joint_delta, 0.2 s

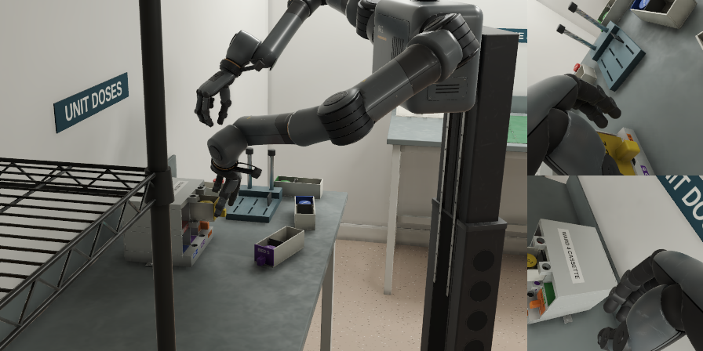R joints 85 99 -110 131 51 -30 52, 522 -272 311, 0 -1 -100, 94 34 0, 16, tips 17 30 123, 25 63 124, 6 63 124, -13 41 66. L joints 58 30 -77 85 89 -42 -65, 530 -76 134, 26 -11 -96, 40 92 1, 72, tips 17 -2 124, 28 -91 125, 6 -91 125, -13 -40 66. Torso joints 884. Base. Camera 764 1594 771, -19 -93 -31, -98 20 0

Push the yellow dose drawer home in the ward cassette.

R500499500498502501498501t500500500i500499500r500499499 L482537489559473512535501t500500500i500500500m500500500r500500500 B500500500
